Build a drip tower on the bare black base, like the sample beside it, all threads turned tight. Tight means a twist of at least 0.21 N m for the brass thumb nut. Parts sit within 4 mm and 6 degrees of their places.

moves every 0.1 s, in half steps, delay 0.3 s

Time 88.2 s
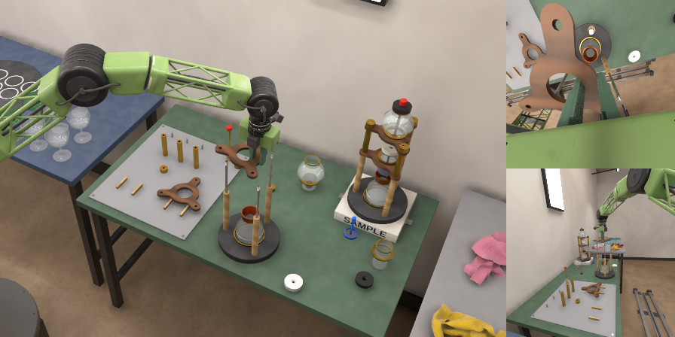C544 R514802568500600501588501452022e402717555

R512512482
R506522492
R502522498
R500520500
hold
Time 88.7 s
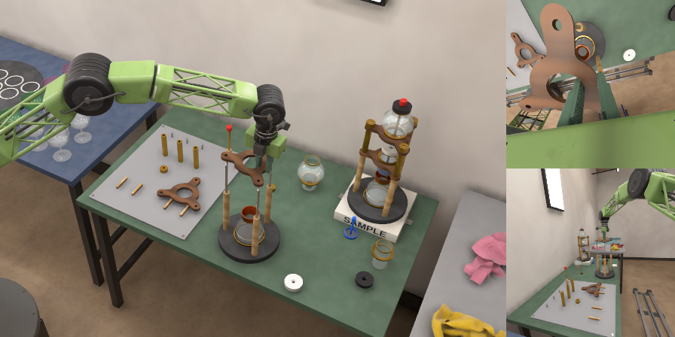C544 R519804561499600501588501452022e406722552

hold
R500498500
R500500500
R500502500
R500506500
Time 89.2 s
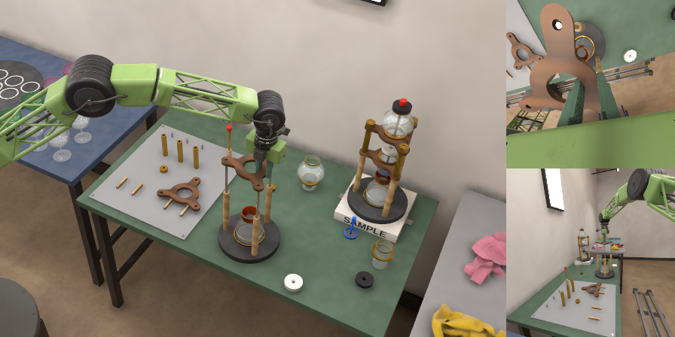C544 R519808561500600501588501452022e406723552

R500512500
R500516500
R500514500
R500508500
hold
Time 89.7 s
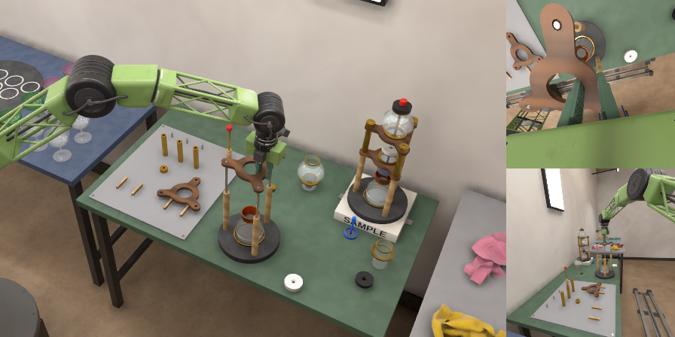C544 R519810561500600501588501452022e407723552

hold
R500512500
R500528500
R500544500
R500550500
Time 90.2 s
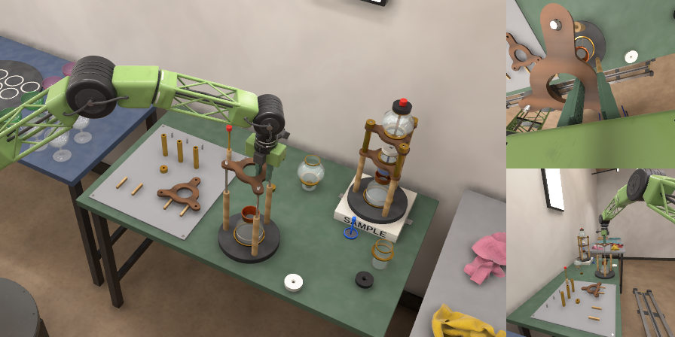C544 R519813561500600501588501452022e407724552

R500556500
R500558500
R500558500
R500558500
R500554500
